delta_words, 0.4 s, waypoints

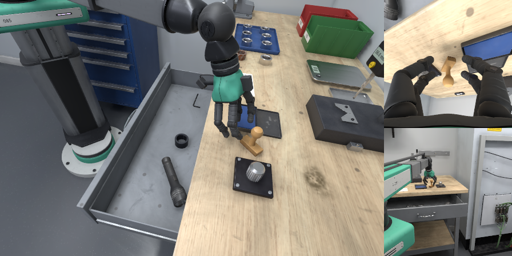R 142 362 352, 35 91 -23, 56 0 83, 54, tips 18 -35 147, 18 35 147, -18 36 147, -18 -35 147. Camera 571, 4 73 68, 100 -6 0

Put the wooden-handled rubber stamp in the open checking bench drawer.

R right 41 near 29 close 15t500509500i500492500m500491500r500509500
